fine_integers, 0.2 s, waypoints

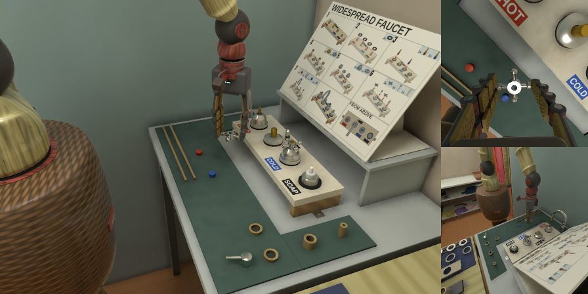R 503 218 112, -1 -1 -100, 89 -46 0, 54. Camera 398 -597 599, 8 83 -55, 100 -10 -1
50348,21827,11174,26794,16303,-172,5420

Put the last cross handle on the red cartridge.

52000,23740,12251,28058,14030,-67,4481
